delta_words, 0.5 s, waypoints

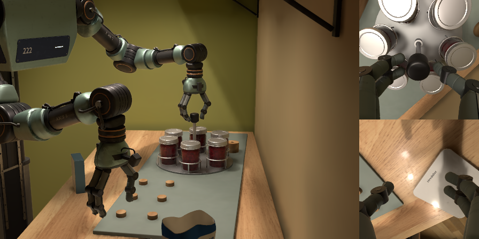R -150 428 1005, 0 100 0, -62 0 -79, 78, tips 0 -48 145, 12 47 147, -12 47 146. L 54 394 1730, 0 100 0, 90 0 44, 43, tips 0 30 145, 12 -29 146, -12 -30 146. Base. Camera 587, 0 23 97, 100 1 0

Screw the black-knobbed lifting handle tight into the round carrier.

R right 0 tipnear 1 open 1t500500500i500500500m500499500 L left 1 away 1 ccw 61 close 1t500499500i500500500m500500500 B500500500
